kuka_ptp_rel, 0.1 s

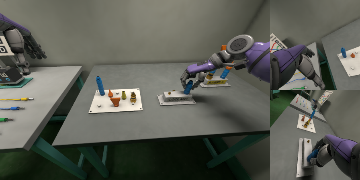R joints 95 82 -57 90 114 -69 -45, 492 -403 90, -2 4 -100, 67 74 2, 17, tips 15 31 124, 23 64 125, 6 62 125, -10 43 55. L joints 124 43 -56 100 66 -101 47, 577 184 262, 0 0 -100, -100 0 0, 96, tips 15 12 123, 21 -106 124, 4 -106 125, -13 -107 122. Torso joints 328. Camera 194 -26 398, 73 -23 -64, -30 -95 0

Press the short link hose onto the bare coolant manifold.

R: PTP_REL {A1 -0.41, A2 -0.08, A3 -0.16, A4 -0.16, A5 0.06, A6 0.44, A7 -0.35}
R: GRIP(2.1)
L: PTP_REL {A1 0.01, A2 -0.11, A3 -0.06, A4 -0.14, A5 -0.06, A6 0.02, A7 -0.03}
